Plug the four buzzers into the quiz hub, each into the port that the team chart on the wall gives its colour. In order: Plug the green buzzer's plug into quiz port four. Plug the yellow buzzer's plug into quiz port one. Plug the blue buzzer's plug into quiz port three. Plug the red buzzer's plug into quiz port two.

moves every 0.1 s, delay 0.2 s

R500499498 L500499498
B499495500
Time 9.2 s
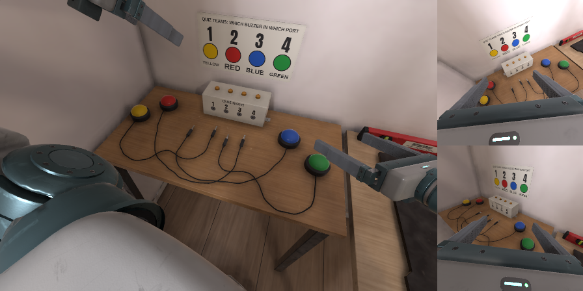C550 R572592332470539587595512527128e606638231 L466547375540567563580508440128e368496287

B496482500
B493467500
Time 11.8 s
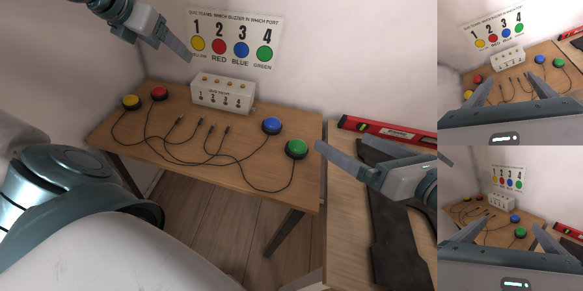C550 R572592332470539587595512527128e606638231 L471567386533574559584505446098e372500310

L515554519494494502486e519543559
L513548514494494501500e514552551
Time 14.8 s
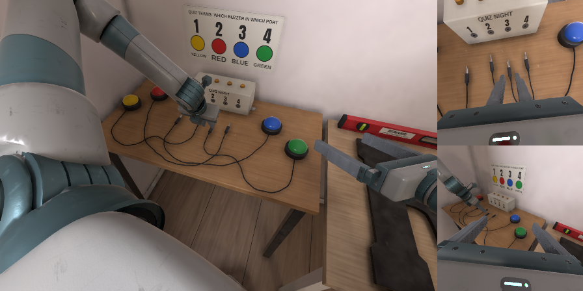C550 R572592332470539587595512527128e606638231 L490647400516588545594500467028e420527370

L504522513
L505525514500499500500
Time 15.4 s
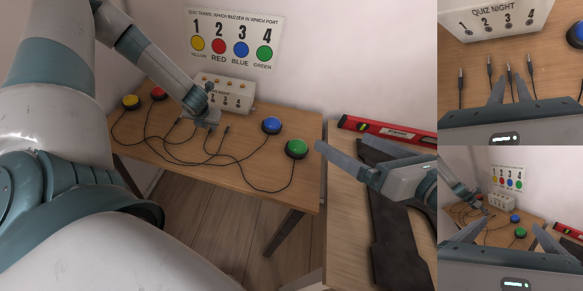C550 R572592332470539587595512527128e606638231 L492656406515588545595500468028e426532373

hold
hold
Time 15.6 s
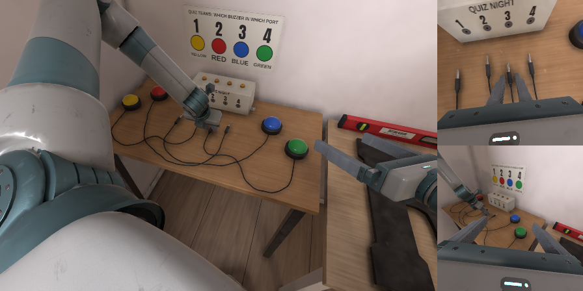C550 R572592331470539587595512527128e606638231 L492658407515588545595500468028e429532374

L500498499500500500472
hold
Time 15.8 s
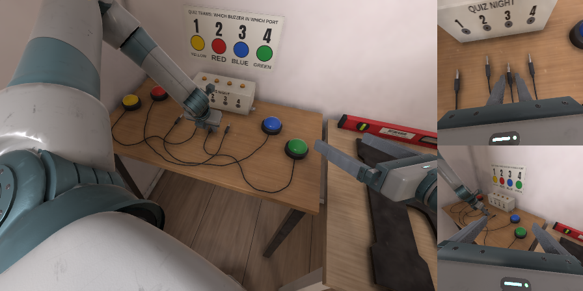C550 R572592331470539587595512527128e606638231 L492658407515588545595500468028e429532374

hold
hold
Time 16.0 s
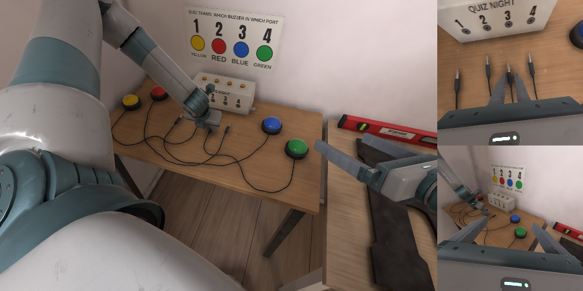C550 R572592332470539587595512527128e606638231 L492658407515588545595500468013e429532374

hold
hold
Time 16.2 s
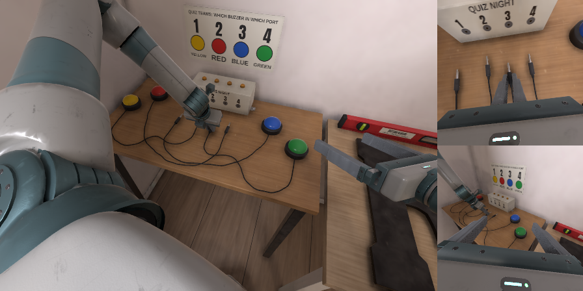C550 R572592332470539587595512527128e606638231 L492658407515588545595500468013e429532374

L501491499
L504483500
L512475502500500498500
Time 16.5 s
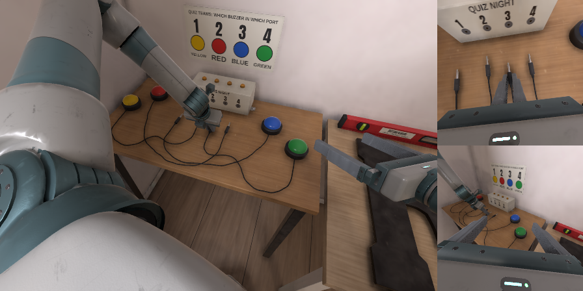C550 R572592331470539587595512527128e606638231 L492658407515588545595500468013e429532374

L522472503499500496500
L535477507497500492500
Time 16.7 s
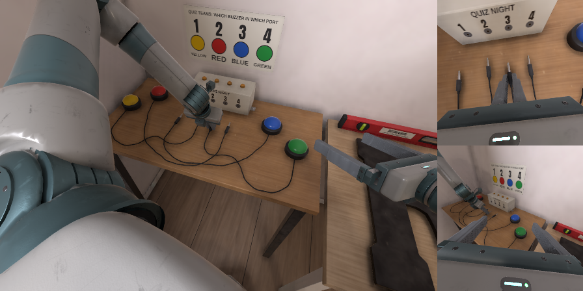C550 R572592331470539587595512527128e606638231 L493655407515588545595499468013e429530373

L544486510496500489500
L547494515496500488500
